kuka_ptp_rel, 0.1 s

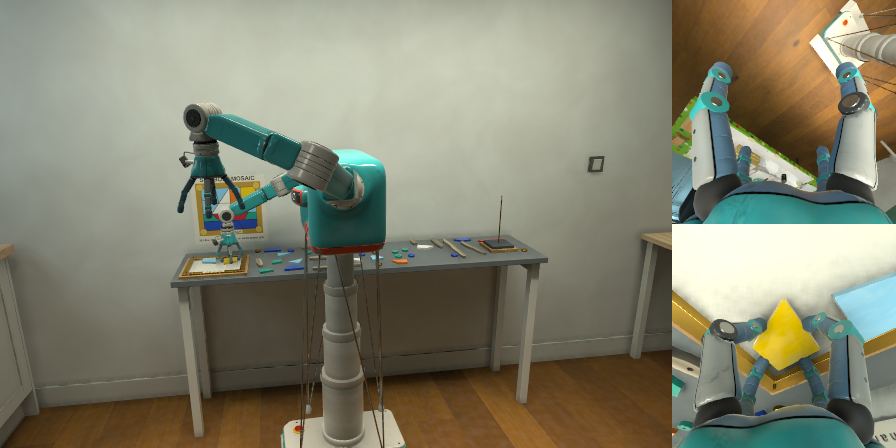R joints 32 64 -51 68 77 -67 90, 426 -540 22, -1 -1 -100, 12 -99 1, 52, tips 0 -33 123, 34 0 123, 0 33 123, -34 0 123. L joints 91 92 -62 100 -68 110 -57, 389 428 485, 0 0 -100, 0 -100 0, 126, tips 0 73 123, 73 0 123, 0 -73 123, -73 0 123. Torso joints 553. Base. Camera 267 1591 738, -15 -95 -26, -99 16 -2

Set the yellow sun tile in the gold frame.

R: GRIP(37.1)
L: PTP_REL {A1 0.02, A2 -0.01, A3 0.01, A4 0.03, A5 0.01, A6 0.01, A7 0.05}
